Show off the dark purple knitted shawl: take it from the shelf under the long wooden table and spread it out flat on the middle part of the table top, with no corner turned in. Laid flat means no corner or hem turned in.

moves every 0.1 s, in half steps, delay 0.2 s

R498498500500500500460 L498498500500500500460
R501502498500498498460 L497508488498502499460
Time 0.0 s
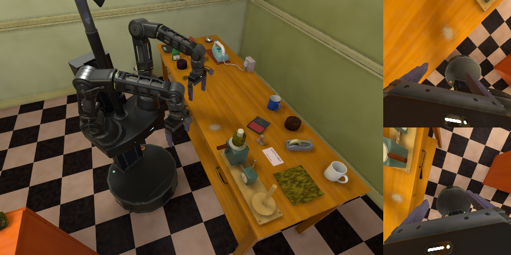C548 R487694409500600500437500422110e403617417 L511700497500600500437500422110e434614529

R509506496497498495460 L499522469493504497460
R519510492494496491500 L500538447488506494500
R527514485493492489460 L501554424484508491460
R535518482493492487460 L500560412481510490460
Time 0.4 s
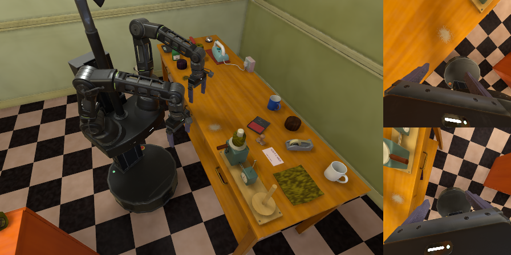C548 R490696407504600497439500420092e404618418 L511706489502600494434497425091e436614529

R538518479492492485465 L499560406481510490466
R538518477492490483500 L494556405479510490500
R538520477492488485500 L491552401477512489500
R539522474492488485500 L489546400477512489500
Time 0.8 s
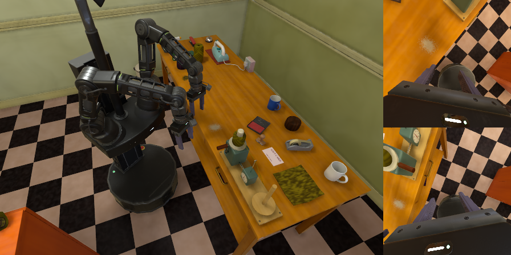C548 R499700402515599492445502416056e405618417 L511720468508598479428491431055e445614529

R542522470492488483500 L486542396477512489500
R543522463492488483500 L482534395477512489500
R544522461492488485500 L477526392475512491500
R547522456494486485500 L471518394475512491500
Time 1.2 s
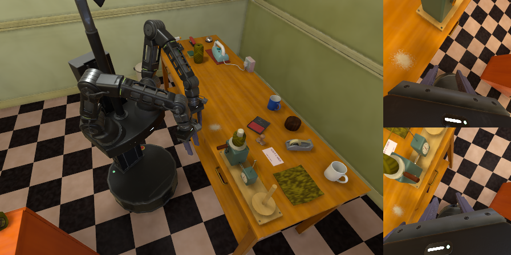C548 R508705396525596489453502412052e409620415 L508728448512593465422487438052e457615526

R548524452494484485500 L465506393475512489500
R547526448492484485500 L459492393475512489500
R547526444495484487500 L453480396477510491500
R540522450495486489500 L455474414480508492500
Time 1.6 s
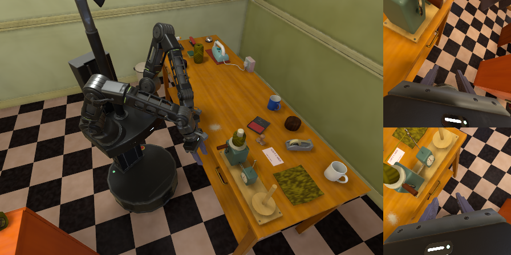C548 R520711384537592488465502406052e414624411 L500729423514583447416482449052e468618521

R530516460496490491500 L463474437485506495500
R517508476 L475480465491504496500
R506500490500498498500 L489490486
hold
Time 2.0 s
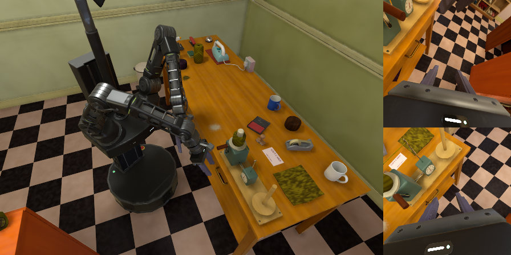C548 R526715376542590489471502404052e419629406 L493725411515578439413481455052e468617515

hold
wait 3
R496498501 L499498502
hold
R497498503
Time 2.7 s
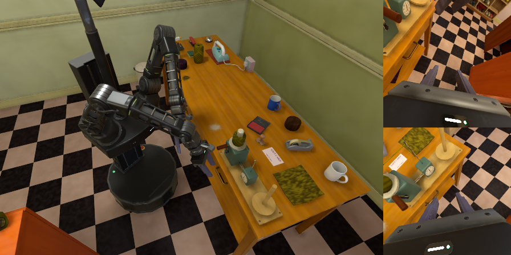C548 R526715377543590489471502404052e418629406 L493725411515578439413481455052e467617515

hold
L498498500
hold
R498502500 L498502500
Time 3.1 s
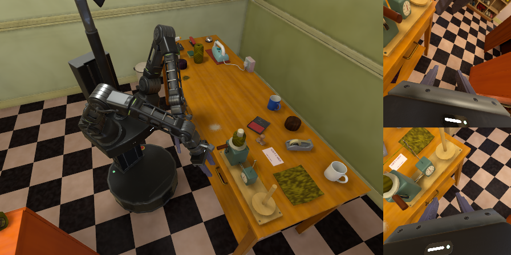C548 R526715377543590489471502404052e418629406 L493725411515578439413481455052e467617515

R498508500e502510501 L498508500e504512501
R498516500e500520502 L496516501e505522503
R498520500e500526500 L498522500e502526501
R498524500e500530500 L498526499e500530500
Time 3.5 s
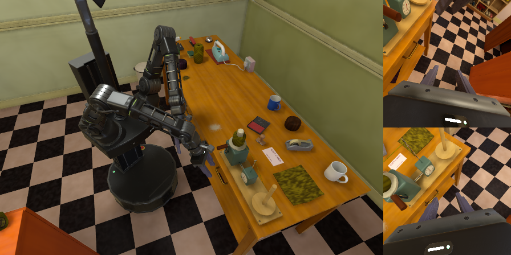C548 R526717377543590489471502404052e418631406 L493727411515578439413481454052e468619515

R498532500e500536500 L498534500e500536498
R498540500e502540500 L498540500e501540498
R498544500e502542500 L498544500e503540493
R498550500e504542499 L498550500e504540489
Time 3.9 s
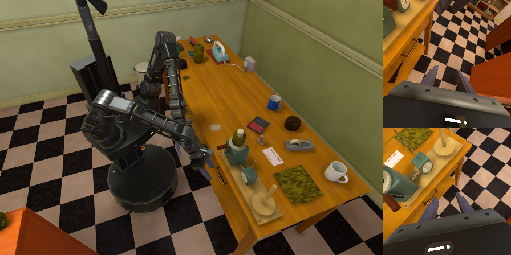C548 R526724377543590489471502404052e418639406 L493735411515578439413481455052e468627515

R498544500e502542500 L496544501e503540493
R498538500e500540500 L496540501e500540498
R498534500e500540500 L498538500e500540500
R498536500e500540500 L498538500e502540500
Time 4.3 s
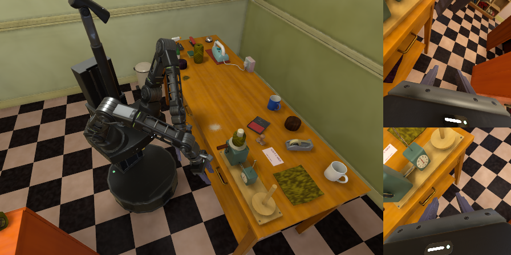C548 R526736377543590489471502404052e419648406 L493746411515578439413481455052e468635514

R498538500e500540498 L498538500e501540498
R498536500e500540498 L498538500e500540500
R498536500e500542500 L498538500e500542500
R500540500e502542500 L498540500e502542500
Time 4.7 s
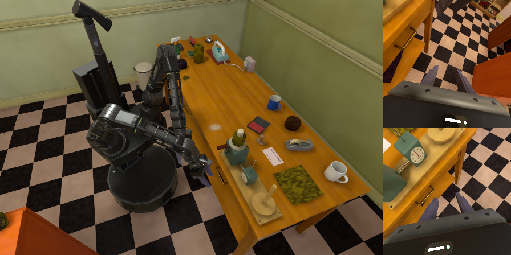C548 R526744377543590489471502404052e419656406 L493755411515578439413481455052e468644514

R500538500e502542500 L498540500e502540500
R498540500e500542500 L498542500e501540498
R499538502e500540500 L498538500e502542500
R498538500e500540500 L498538500e500540500
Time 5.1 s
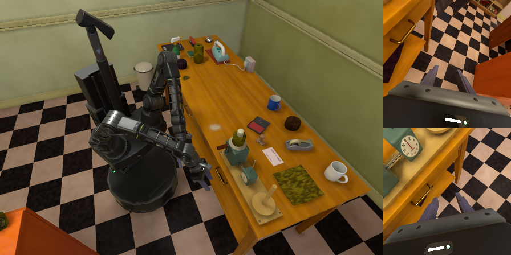C548 R526753377543590489471502404052e419666406 L493763411515578439413481455052e468653514

R498540500e500542500 L498540500e500540498
R498540500e500542500 L498540500e501542498
R498538500e500540500 L498538500e502540500
R498536500e500540500 L498538500e502540500
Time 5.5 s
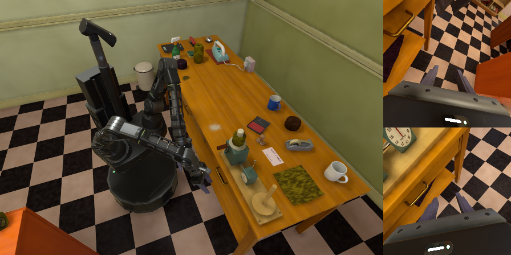C548 R526762377543590489471502404052e419675406 L493772411515578439413481455052e468662514

R498536500e500540500 L498538500e502540500
R498536500e500540500 L498538500e500540500
R498540500e502542500 L500540500e500540498
R498540500e502542500 L498540500e500542498
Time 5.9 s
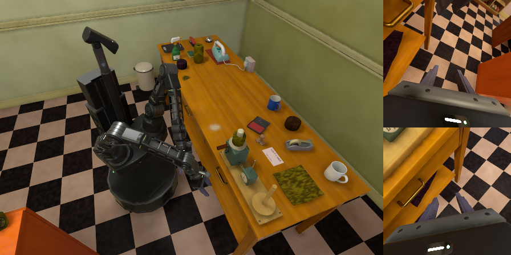C548 R526770377543590489471502404052e419683406 L493781411515578439413481455052e468671514

R500538500e500542500 L498538500e500542502
R500538500e500542500 L498540500e500542500
R498542500e502542500 L500542500e501542498
R498540500e500542500 L498540500e502542500
